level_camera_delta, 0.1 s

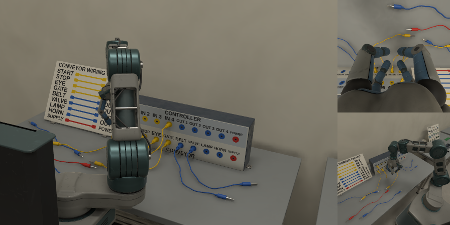R -171 614 1383, 0 100 0, -36 0 93, 34, tips 0 -26 157, 27 0 157, 0 26 157, -26 0 158. Base. Camera 1625, 2 38 92, 100 -5 0

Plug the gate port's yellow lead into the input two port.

R490516502499478500501t500500500i500500500m500500500r500500500 B500500500
